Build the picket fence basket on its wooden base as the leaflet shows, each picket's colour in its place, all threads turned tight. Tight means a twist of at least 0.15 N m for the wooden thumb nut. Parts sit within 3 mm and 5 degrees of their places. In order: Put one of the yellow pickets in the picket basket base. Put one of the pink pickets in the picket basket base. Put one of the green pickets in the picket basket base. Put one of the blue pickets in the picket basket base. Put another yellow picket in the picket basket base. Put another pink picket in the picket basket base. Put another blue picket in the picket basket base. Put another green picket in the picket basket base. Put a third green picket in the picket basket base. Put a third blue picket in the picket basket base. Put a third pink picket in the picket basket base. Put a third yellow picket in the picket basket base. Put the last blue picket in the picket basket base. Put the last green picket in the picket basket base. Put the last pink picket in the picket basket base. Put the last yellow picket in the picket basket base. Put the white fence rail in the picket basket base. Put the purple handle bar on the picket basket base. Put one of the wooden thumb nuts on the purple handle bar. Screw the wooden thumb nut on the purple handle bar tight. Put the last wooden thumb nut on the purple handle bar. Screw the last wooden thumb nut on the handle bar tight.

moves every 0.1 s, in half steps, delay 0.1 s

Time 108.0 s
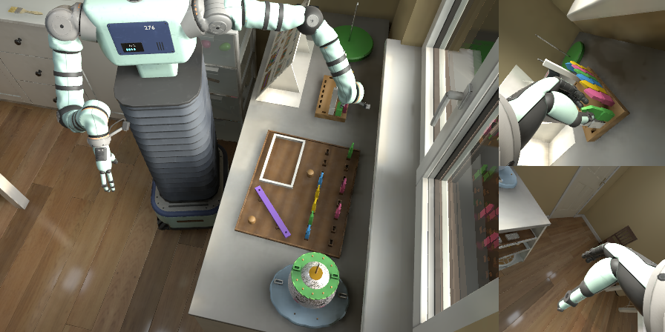C558 R392774418500600500503500400081t513490603i518589604m503590605e345775478 L590820525488599506479503402018t513476605i518446605m503444605e548726534

L531446481500524502500
L548454467502532502500
L552462456502534502500
L547470451502536502500
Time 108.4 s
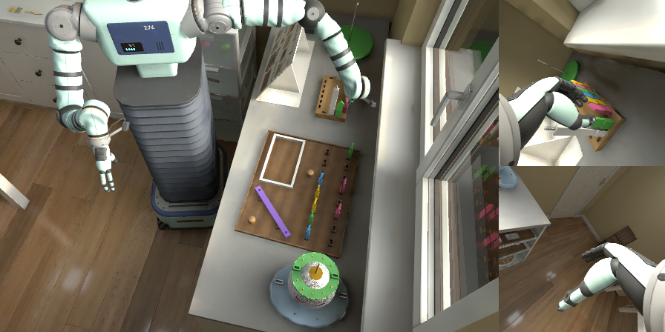C558 R391774418500600500503500400081t513490603i518589604m503590605e345775478 L598808519488599510459504409027t512480604i518441605m503441605e549719533

L539474451502538502500
L532476450502538502500
L528474449502538502500
L524474448500536500500
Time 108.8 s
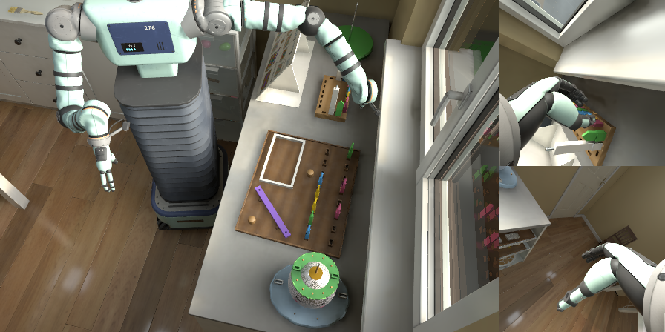C558 R392774418500600500503500400081t513490603i518589604m503590605e345775478 L606803509489598514437504422027t512480604i518441605m503441605e548722528

L517474447500536500500
L514474448502538502500
L510476449502538502500
L505476446500536502500
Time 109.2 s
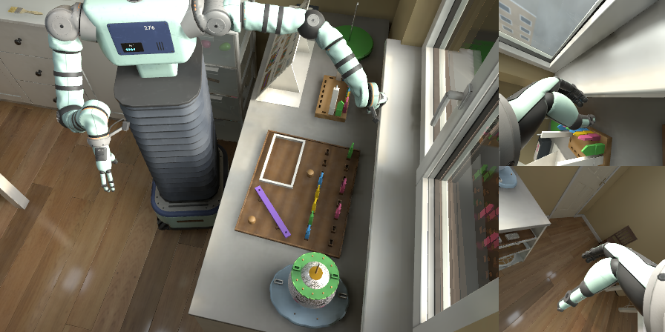C558 R392774418500600500503500400081t513490603i518589604m503590605e345775478 L611797496492598519416504446027t512480604i518441605m503441605e548722525

L497476446500536502500
L488478445502536500500
L479484447502536500500
L469494451500536502500
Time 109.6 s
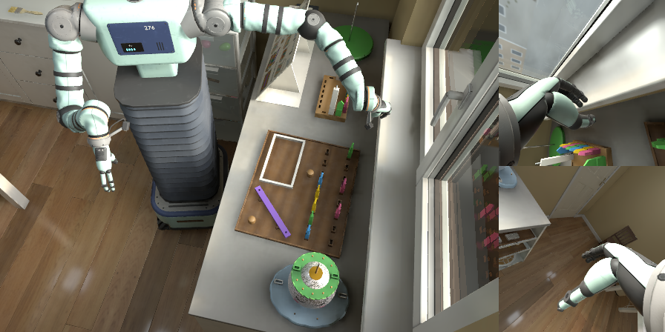C558 R392774418500600500503500400081t513490603i518589604m503590605e345775478 L611793483497597523404504471027t512480604i518441605m503441605e548721523

L458506458501538504500
L450520468501538504500
L449538482502536502500
L451552492502534502500
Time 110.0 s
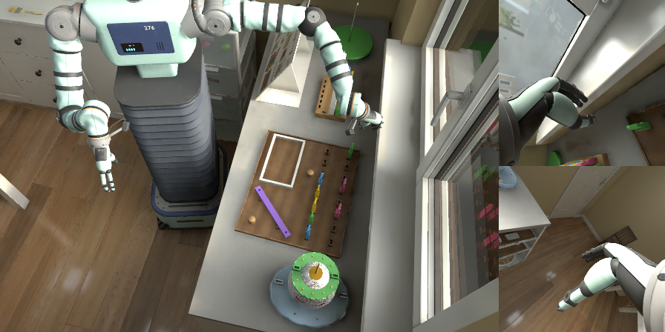C558 R392774418500600500503500400081t513490603i518589604m503590605e345775478 L602797474502597524400502500027t512480604i518441605m503441605e548719524

L460562496501534504500
L472568502501532504500
L482558504500524502500
L493542504500514500500
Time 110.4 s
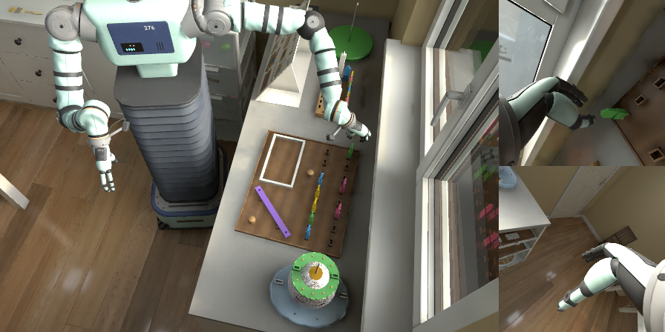C558 R392774418500600500503500400081t513490603i518589604m503590605e345775478 L594811474506597525403500525027t512480604i518441605m503441605e548724526

L496520501
hold
hold
hold
L501508504t500495500i500505500m500505500
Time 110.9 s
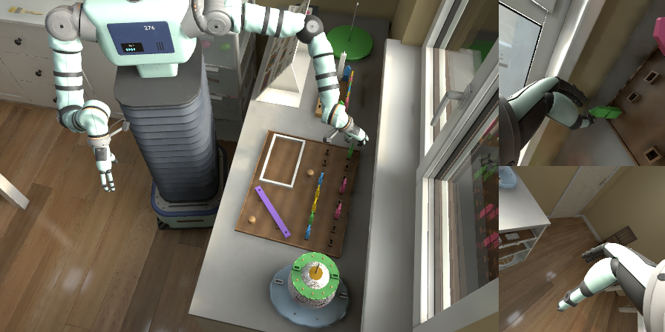C558 R392774418500600500503500400081t513490603i518589604m503590605e345775478 L594816474507597525404500529027t512480604i518441605m503441605e548728526

L501520504498502500500
L498526502i500505500m500505500
L498526502t500496500i500505500m500506500
L498522502t500497500i500505500m500505500
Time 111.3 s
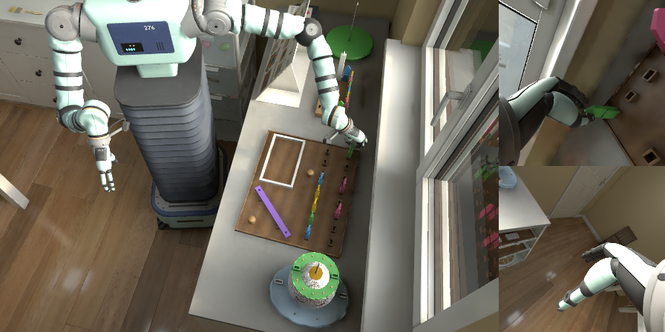C558 R392774418500600500503500400081t513490603i518589604m503590605e345775478 L594820474507597524405500530018t513476604i518446605m503446605e547732526

L498516502t500496500i500505500m500506500
L498508502t500496500i500505500m500506500
Lt500496500i500505500m500506500
Lt500496500i500505500m500506500
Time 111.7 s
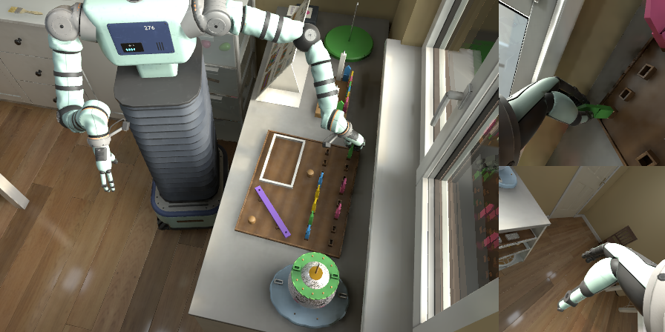C558 R392774418500600500503500400081t513490603i518589604m503590605e345775478 L594825474507597524404500530008t513472604i518451605m503452606e546736525

Lt500501500i500506500m500501499
Lt500495499i500503499m500502499
Lt501490497i499504498m500502498
L498498502t501486495i499505497m501503498
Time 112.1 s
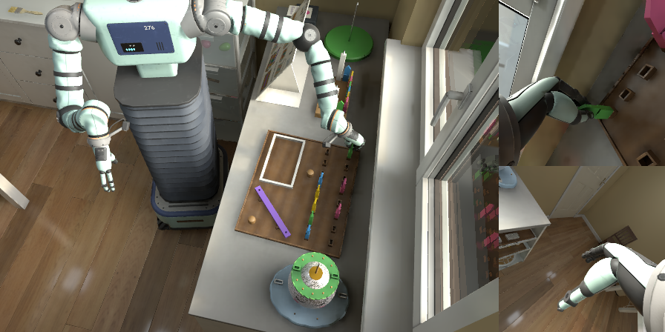C558 R392774418500600500503500400081t513490603i518589604m503590605e345775478 L594825474507597524405500530005t513472605i518455606m503455606e546736525

L498496500t501488496m501504498
L496482501t501488496i499508497m501505498
L495468503m500506498
L485464507
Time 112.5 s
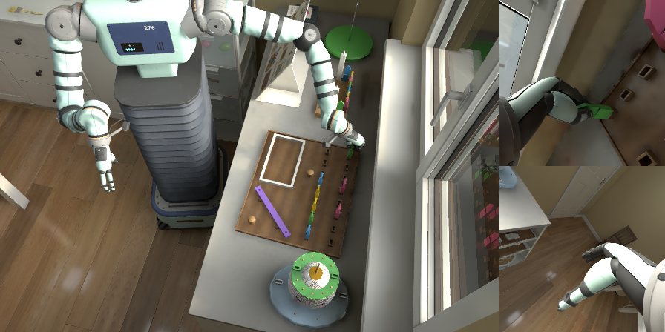C558 R392774418500600500503500400081t513490603i518589604m503590605e345775478 L594824474507597524404500530003t513470604i517454605m504455605e546735525

L470468514502500502500
L452472526505502505500
L439476540510506510500
L437478548513516514500
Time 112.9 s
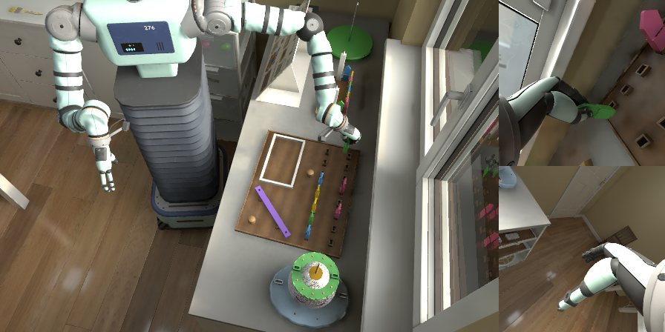C558 R392774418500600500503500400081t513490603i518589604m503590605e345775478 L588817477507596526405498531002t513470604i517454606m503456606e548726529

L444480555516524519500
L455484557517528521500
L463486555515528521500
L469488556513528524500
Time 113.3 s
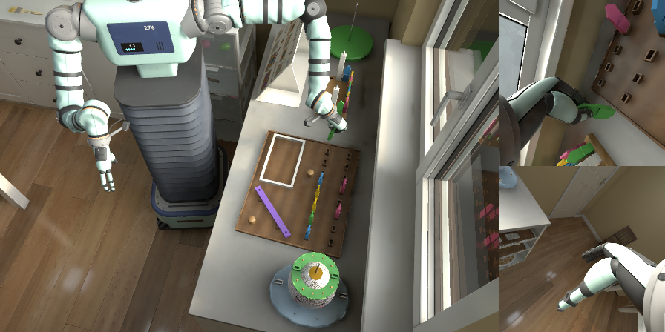C558 R392774418500600500503500400081t513490603i518589604m503590605e345775478 L577814487501594534411486543002t513470604i517454606m503456606e549712532

L474488559511528524500
L478488560509530525500
L482488559507530523500
L485490563505530523500
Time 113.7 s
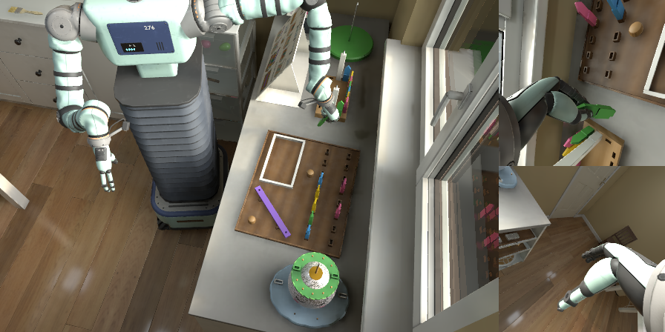C558 R392774418500600500503500400081t513490603i518589604m503590605e345775478 L570812501494590544429465561002t513470604i517454606m503456606e547699531

L489490562503530522500
L494492548499524515500
L495494536498516509500
L496496529498512509500
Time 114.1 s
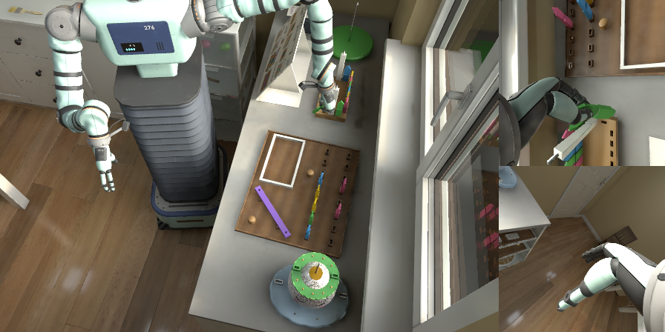C558 R392774418500600500503500400081t513490603i518589604m503590605e345775478 L568810513491588547449455573002t513470604i517454606m503456606e545692528

L501492526497512505500
Re500500502 L500492527497512505500e495494478
L492496540496518509500e498498488
L492496557490528512500t500489496i500508497
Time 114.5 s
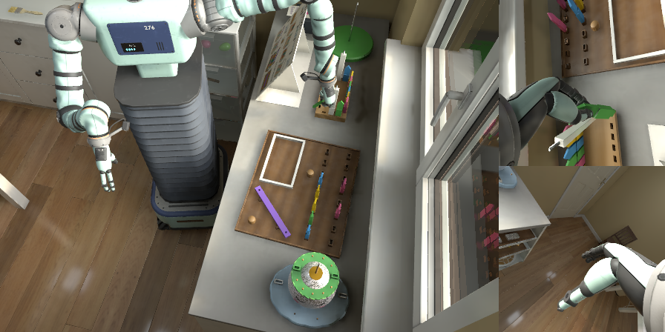C558 R392774418500600500503500400081t513490603i518589604m503590605e345775478 L569810518491588546457455578002t513470604i517454606m503456606e544690526

L498494568486532511500
L503496571483532506500
L507496570480532502500
L508496566479530498500
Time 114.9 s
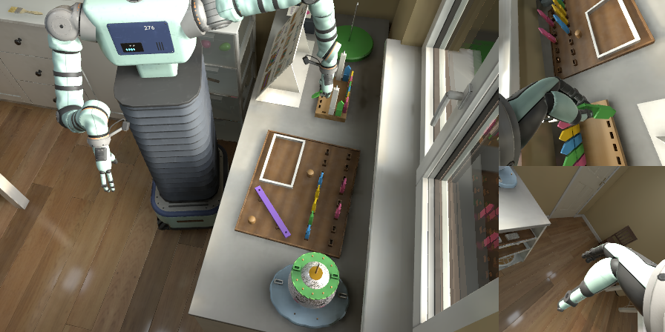C558 R392774418500600500503500400081t513490603i518589604m503590605e344775478 L569809532495592539481461590002t513470604i517455606m503456606e545692529

L508498566479530496500
L511500563476530495500
L514500565478528490500
L516502566477528489500
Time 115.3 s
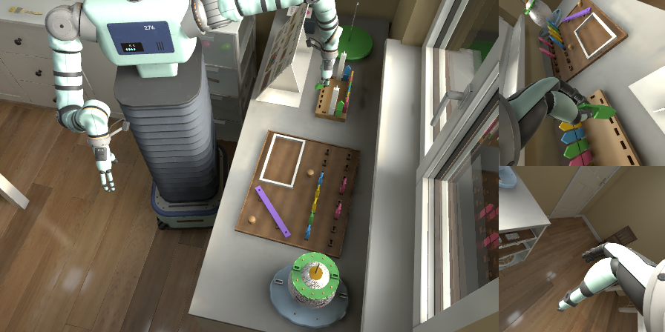C558 R392774418500600500503500400081t513490603i518589604m503590605e344775478 L572810546504597523503477597002t513470604i517455606m503456606e546698537

L520504567477528487500
L523506571479526486500
L526510572481518486500
L529512571485508485500
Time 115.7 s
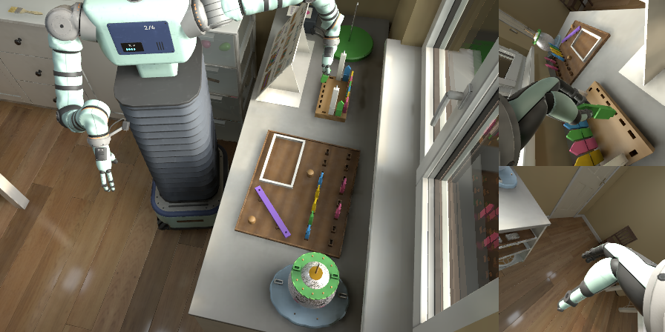C558 R392774418500600500503500400081t513490603i518589604m503590605e344775478 L577811560516599504523493597002t513470604i517455606m503456606e546708552

L529512561489502488500
L525512550494500491500
L520516535
L512518520
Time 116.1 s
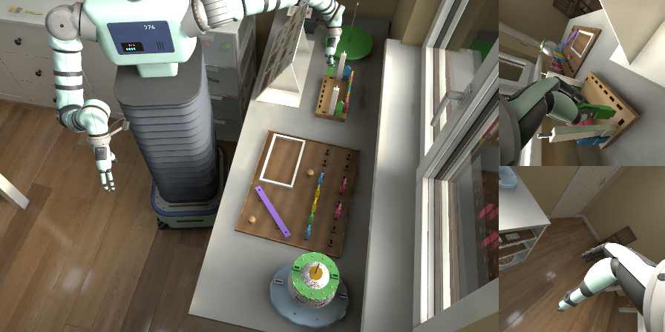C558 R392774418500600500503500400081t513490603i518589604m503590605e344775478 L583814572523597494527500596002t513470604i517455606m503456606e541722565

L506512509
L502504502500500498500
hold
hold
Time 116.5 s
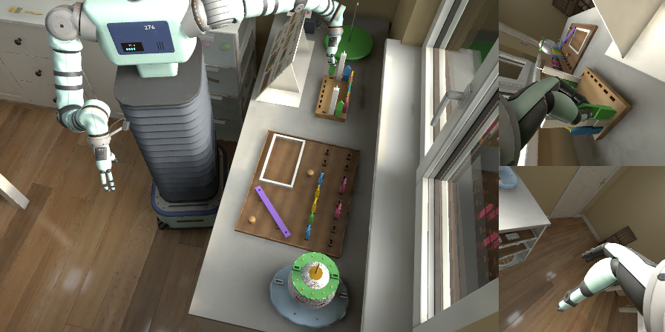C558 R392774418500600500503500400081t513490603i518589604m503590605e344775478 L586818577525597493527500596002t513470604i517455606m503456606e538731568

hold
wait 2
L497496497
hold
hold
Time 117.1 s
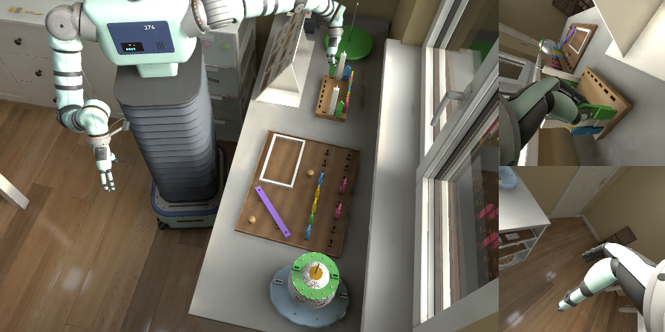C558 R392774418500600500503500400081t513490603i518589604m503590605e344775478 L586818577525597493527500596002t513470604i517455606m503456606e538730568

hold
R498502500 L498494498t499489497m500504498
R498510500e502512502 Le503498497
R498520498e504524499 Le507500494
R498526498e505534497 Le509502492
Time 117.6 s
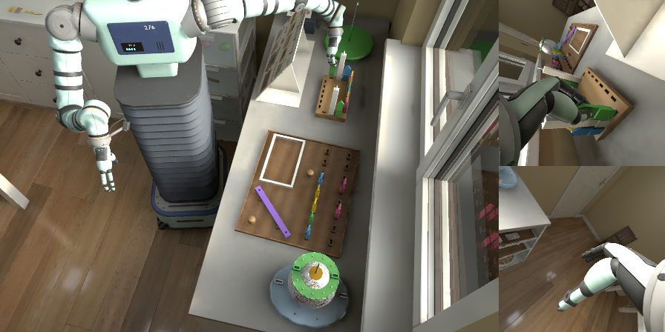C558 R392775418500600500503500400081t513490603i518589604m503590605e344775479 L586818576525597493527500596003t512470605i517455605m503456606e538729568

R498528498e505538497 Le508502490
R498532498e505540497 Le508504488
R498532498e505540497 Le506506489
R498526500e505536495 Le504508491
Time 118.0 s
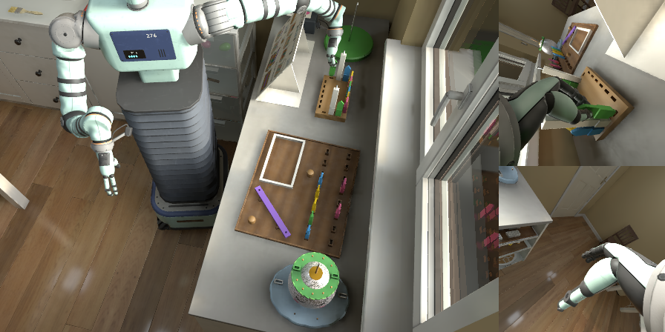C558 R392782418500600500503500400081t513490603i518589604m503590605e345784478 L586818576525597493527500596003t512470605i517455605m503455606e540729565

R498520500e505528497 L498496500e502510491
R498512500e506520499 L498498500e501508494
R498504500
hold
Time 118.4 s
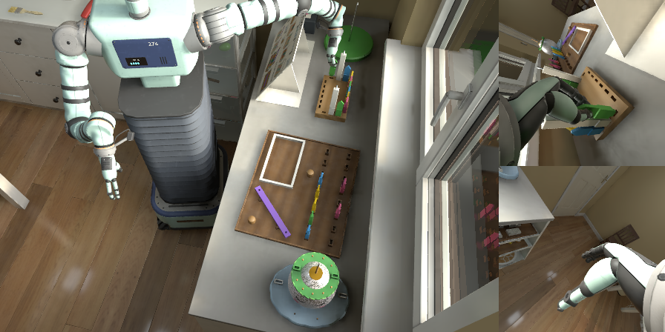C558 R391788418500600500503500400081t513490603i518589604m503590605e346790477 L586818576525597493527500596003t512470605i517455605m503455606e541731563

hold
hold
hold
hold
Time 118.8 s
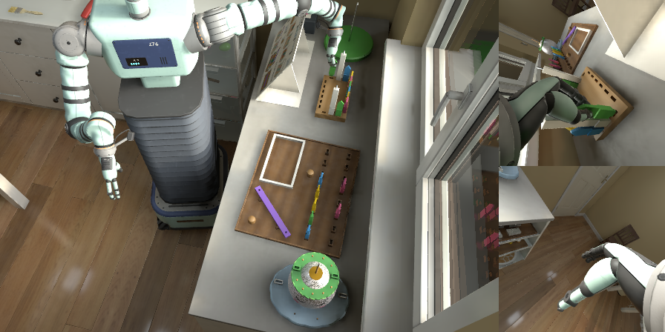C558 R392788418500600500503500400081t513490603i518589604m503590605e346790477 L586818576525597493527500596003t512470605i517455605m503455606e541731563

L498500500496504499500
R498498500 L498506502493510495500
L500508502493508495500t501488496i500507497
L498508500
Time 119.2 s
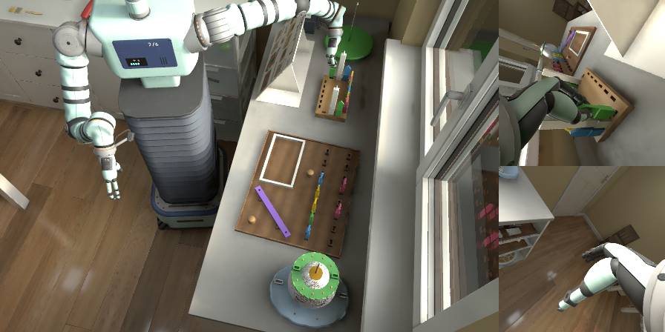C558 R392788418500600500503500400081t513490603i518589604m503590605e346790478 L586819576526596489531503595003t512470605i517455605m503455606e540734565

L498508500
L498508498
L498508498
L498508500
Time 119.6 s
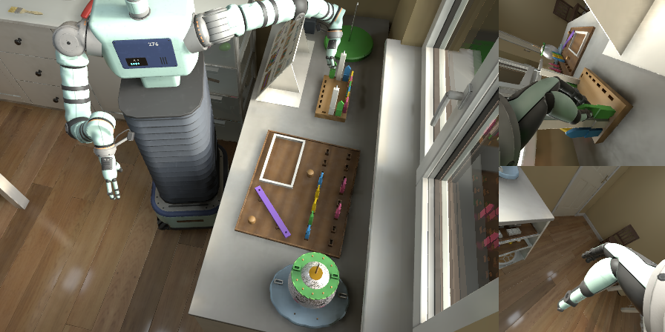C558 R392788418500600500503500400081t513490603i518589604m503590605e346790477 L586822576527596488531504595003t512470605i518455605m503455606e539738567

L498508500
L498506500
L498504498
hold
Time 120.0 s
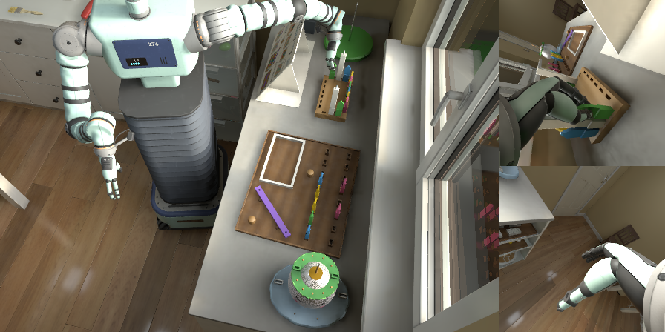C558 R392788418500600500503500400081t513490603i518589604m503590605e346790478 L586824576527596488531504595002t512470605i518455605m503455606e538740567

hold
hold
L498496500500502500500t500493498i500503499m500503499
Lt500499500i500501500m500501500
L498496500t500501500i500499500m500499500
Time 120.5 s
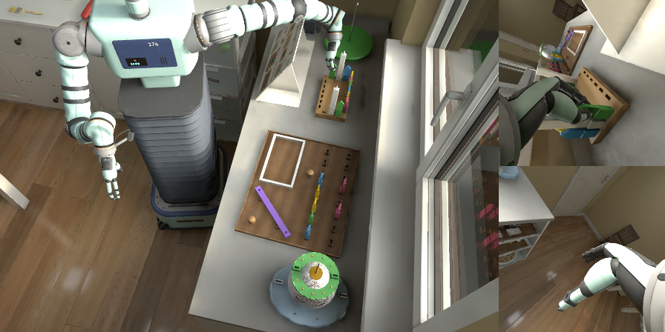C558 R392788418500600500503500400081t513490603i518589604m503590605e346790477 L586824576527596488532503595003t512470605i518455605m503455606e538741567

Lt500502500i500499500m500498500
Lt500502500i500498500m500498500
L498492500t500502500i500497500m500497500
L498478500t500507499i500492499m500490499
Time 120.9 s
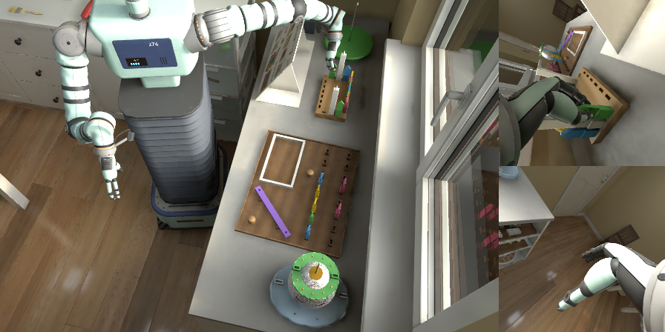C558 R392788418500600500503500400081t513490603i518589604m503590605e346790477 L586824576527596487532503595007t512473605i518453606m503453606e538741567

L497462497t501509500i500489500m500488499
L496454482500498500500t501506500m501491499
L498454462498496502500i499495500
L502462432495494507500e524452442
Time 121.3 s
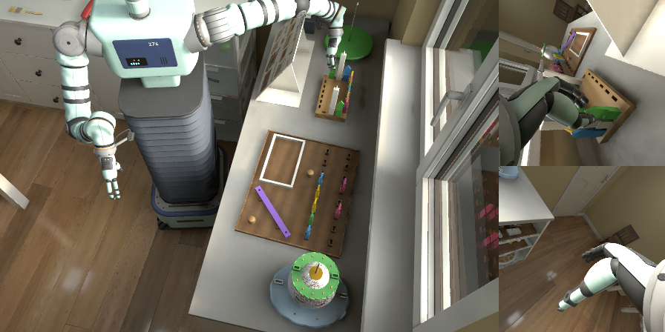C558 R392788418500600500503500400081t513490603i518589604m503590605e346790478 L586817575527596488531503595025t513480605i518443605m503442605e540732564

L506470411494490511500e526462429
L509476398491488514500e520472430
L510482394489490517500
L512484393488490519500
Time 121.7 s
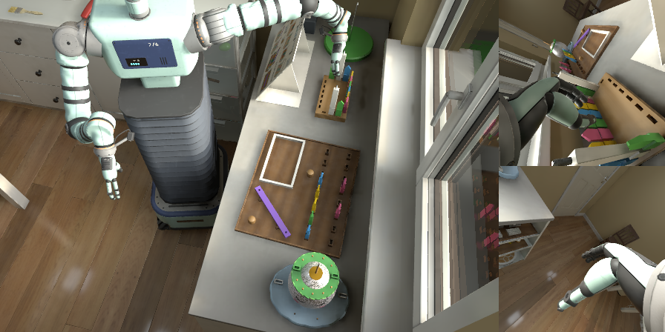C558 R392788418500600500503500400081t513490603i518589604m503590605e346790477 L587811560522597486525508596027t513481605i517442605m504441605e546722550

L514486393486488521500
L514490393487488523500
L514492395487488525500
L514492395487488525500
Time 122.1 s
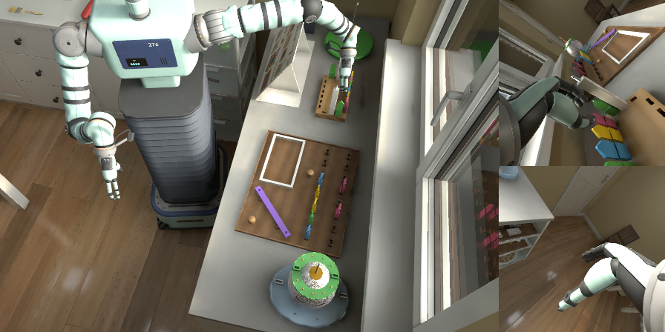C558 R392788418500600500503500400081t513490603i518589604m503590605e346790477 L590809532507597478513521597027t513481605i517442605m504441605e547720542

L514494393489486525500
L512496393491484526500
L510496394491484526500
L508496394493482524500
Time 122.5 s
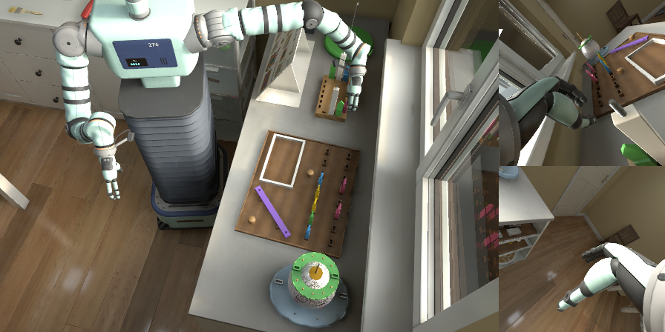C558 R392788418500600500503500400081t513490603i518589604m503590605e346790477 L593808507489595470497530595027t513481605i517442605m504441605e548724538

L506496394495480524500
L502498393497478523500
L498500392501474522500
L494498393502472520500
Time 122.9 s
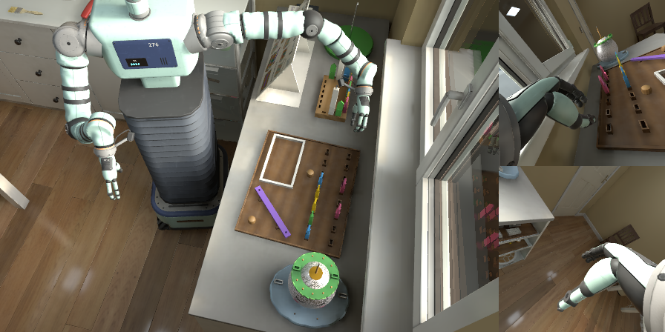C558 R392788418500600500503500400081t513490603i518589604m503590605e346790477 L595808486477591465480531593027t513481605i517442605m504441605e549730532

L488498394502472518500
L482498395504470518500
L474498395505466515500
L466498397507466513500
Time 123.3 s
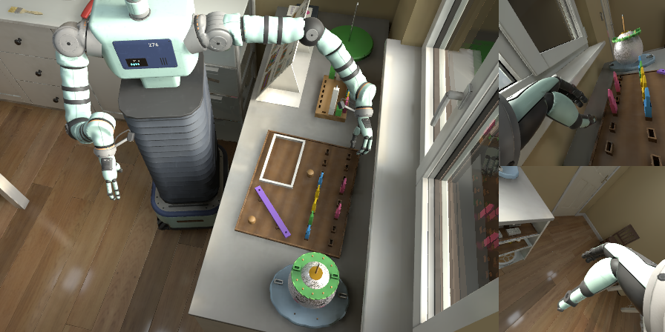C558 R392788418500600500503500400081t513490603i518589604m503590605e346790477 L592809458470587461454523586027t513481605i517442605m504441605e549731525

L461498402509466512500
L455498403508464510500
L449496405508464509500
L440498409506464507500
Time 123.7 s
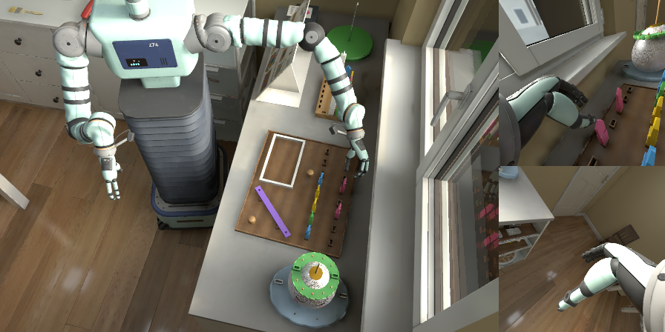C558 R392788418500600500503500400081t513490603i518589604m503590605e346790477 L585809435472586458431513571027t513481605i517442605m504441605e548730518

L434498412505464505500
L431498416505468505500
L427498417505470505500
L422502422503470505500
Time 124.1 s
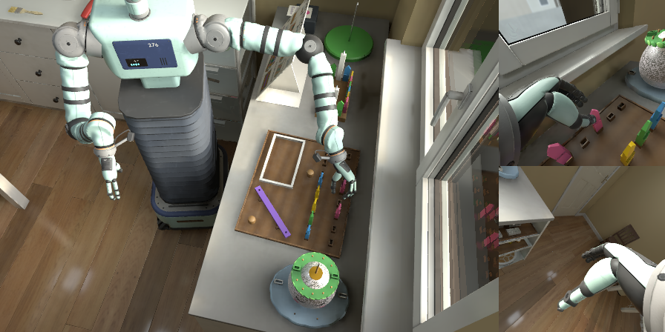C558 R392788418500600500503500400081t513490603i518589604m503590605e346790478 L571809415479587455414505551027t513481605i517442605m504441605e547736510

L419504425501474506500
L422508433501480504500
L431514445500484502500
L449520464
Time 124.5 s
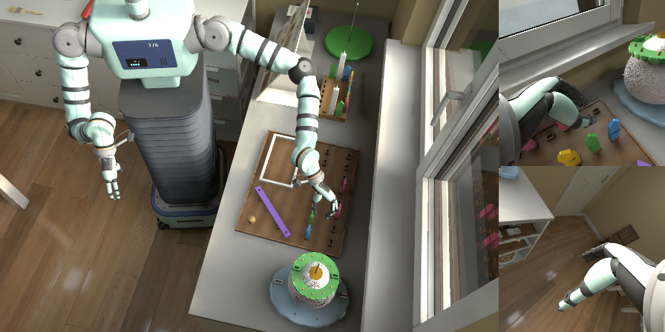C558 R392788418500600500503500400081t513490603i518589604m503590605e346790478 L556811399483587453406500534027t513481605i517442605m504441605e541748496

L472522482
L487514495
hold
hold
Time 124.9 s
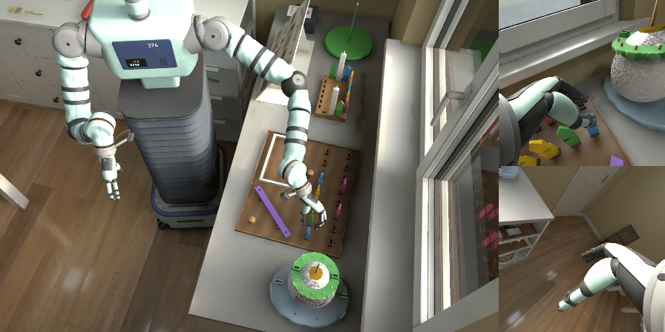C558 R392788418500600500503500400081t513490603i518589604m503590605e346791478 L547816392485587453404500529027t513481605i517442605m504441605e536754490

hold
hold
hold
L499496504
hold
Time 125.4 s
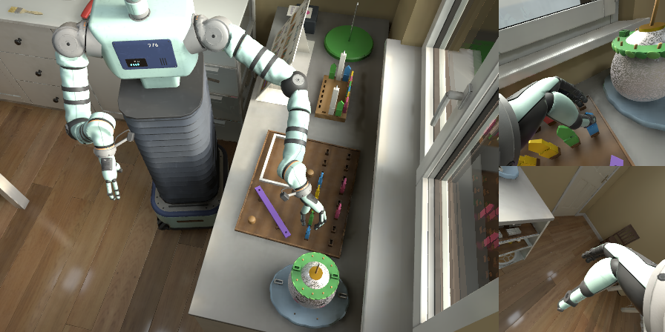C558 R391788418500600500503500400081t513490603i518589604m503590605e346791478 L547816392485587453404500529027t513481605i517442605m504441605e536754490

hold
hold
L497494503
Le491528508
Le484550514
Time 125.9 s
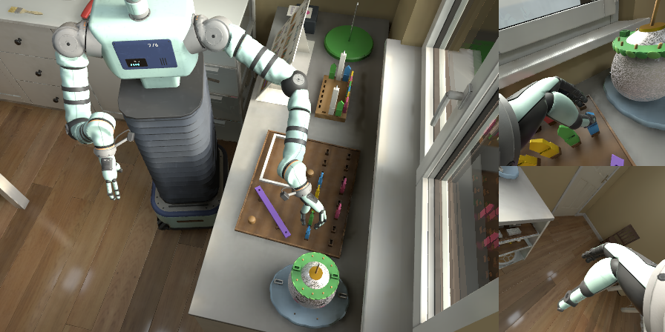C558 R392788418500600500503500400081t513490603i518589604m503590605e346791478 L547816392485587452404500530027t513481605i517442605m504441605e536754491

Le480554510
Le473556510
Le469554507
Le466552503
